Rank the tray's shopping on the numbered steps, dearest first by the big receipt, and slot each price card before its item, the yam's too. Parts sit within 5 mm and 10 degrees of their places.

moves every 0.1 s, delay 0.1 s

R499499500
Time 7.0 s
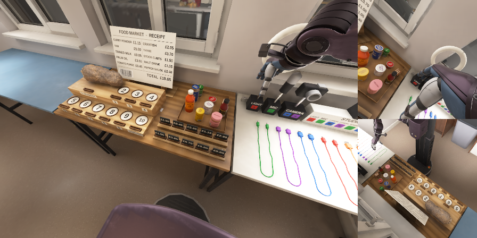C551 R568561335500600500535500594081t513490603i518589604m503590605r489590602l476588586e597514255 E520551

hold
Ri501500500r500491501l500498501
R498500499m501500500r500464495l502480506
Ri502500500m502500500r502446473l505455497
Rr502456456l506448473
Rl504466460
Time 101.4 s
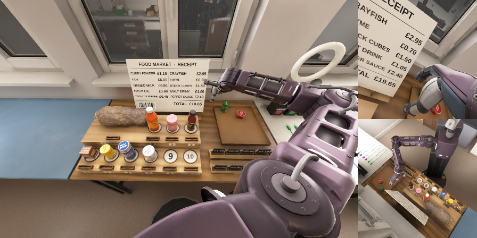C551 R544601372486599509530496595060t513503604i520575606m505575605r492534556l482533550e594554300 E472551

R536510527500521503500
R536512527500521503500e493501510
R538516527500520502500e491501512
R540520529500518501500
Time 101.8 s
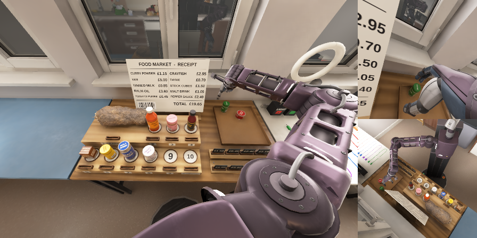C551 R559606383485598512556499583060t513503604i520575606m505575605r492534556l482533550e592556303 E472551

R539527529500514501500
R537535528500509501500
R530541522
R520543515
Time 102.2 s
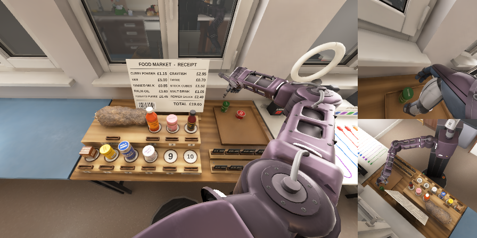C551 R574616395485598514571501570060t513503604i520575606m505575605r492534556l482533550e586558308 E472551

R510538508501500499500
R503530502
R500519500
hold
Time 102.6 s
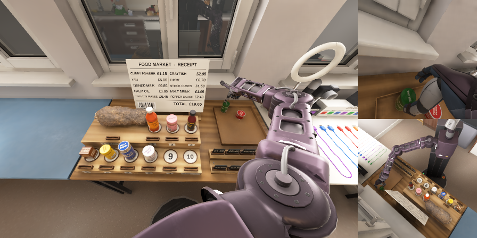C551 R580631399485598515572500569060t513503604i520575606m505575605r492534556l482533550e580565313 E472551

hold
R499499498
hold
hold
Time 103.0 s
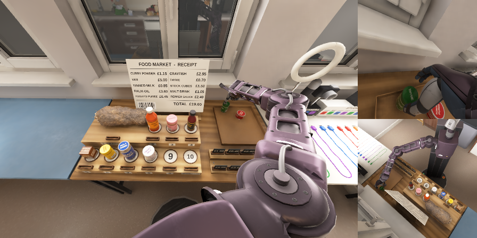C551 R581634399486598515572500570060t513503604i520575606m505575605r492534556l482533550e580566313 E472551

R499507499
R499515498t500508501i500495500m500494501
R498520498t500514501i500489500m500488501
R499519498t500513500i500489500m500488500
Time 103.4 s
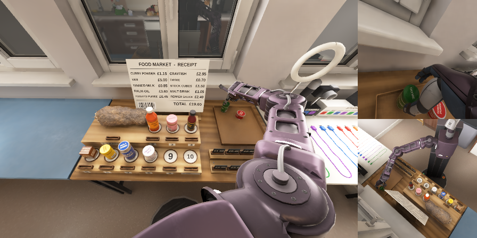C551 R580637399486598515572500570058t513504604i520575606m505575605r492534556l482533550e579567314 E472551

R499516499t500510500i500489500
R499512499t500497500i500495500m500499500
R499508499t500503499i500498499m500498499
Rt500510498i500497499m500496499r500500498l500500498
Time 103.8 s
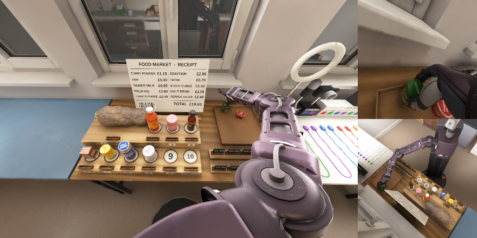C551 R580643399486598515572500570039t513513605i520564606m505565605r492534556l482533550e576571315 E472551

Rt501517497i499496499m500493498l501500498
Rt501515497i499495499r500500497
Rt501515497i499492499m500491498l501501498
Rr500500498
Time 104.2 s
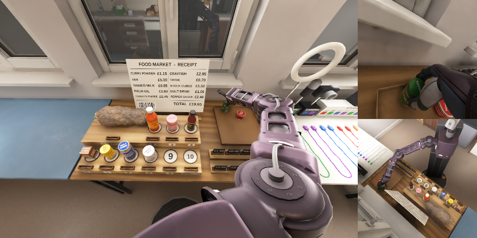C551 R580644399486598515572500570036t513515604i520564605m505564605r492534553l483533548e576572315 E472551

Rr500500498l500500498
R498494495r500500498l500500498
R497484489
R496476477500499500500r500500498l500500498
R493473462500497500500
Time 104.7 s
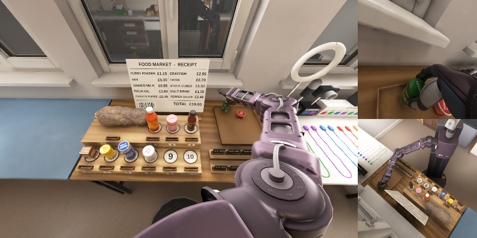C551 R580642397486598515572500570036t513515604i520563605m505563605r492534551l482534545e578570313 E472551

R490474451500493500500
R487476447500488501500r500501498l500501499
R485481448500483501500
R483485453499480500500
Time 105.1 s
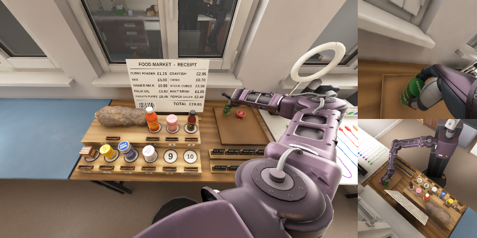C551 R577632381485598514566499575036t513515604i520563605m505563605r492534549l482534544e593560301 E472551

R483488457499478500500
R482489460499478500500e517485471
R481490461499478501500r499501499l500501499e515487471
R479490463499478501500
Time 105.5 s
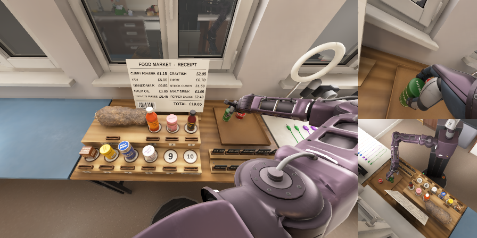C551 R570627364482598509543499590036t513515604i520563605m505563605r492535548l482534543e601552288 E472551

R478490465500478500500
R477491466500479500500
R475492468500479500500
R474492469499479500500
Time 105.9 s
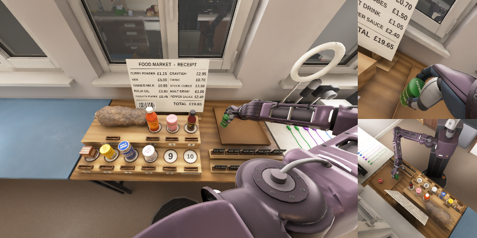C551 R562623350480598504515499599036t513515604i520563605m505563605r491535547l482535543e605547279 E472551

R473492471499478500500
R472492472499479501500
R470492474500479501500
R469492475500479500500
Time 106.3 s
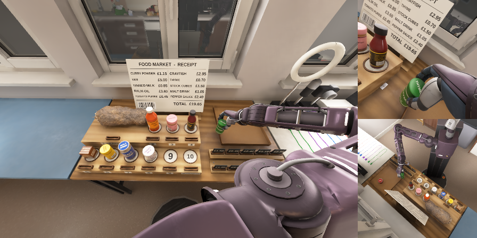C551 R552620338480598497486500599036t513515604i520563605m505563605r491535547l482535543e606543275 E472551

R467492476500479500500
R466492477499479500500
R464493479499478500500
R464494481500479500500e496506514
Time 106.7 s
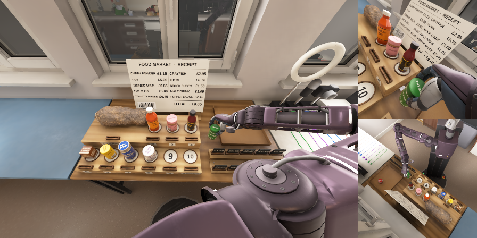C551 R540617328481598492459500591036t513515604i520563605m505563605r491535547l482535543e605541277 E472551

R462494482500479501500e496510516
R461495483500479501500e495515519
R460497484499479500500
R457498485500479500500
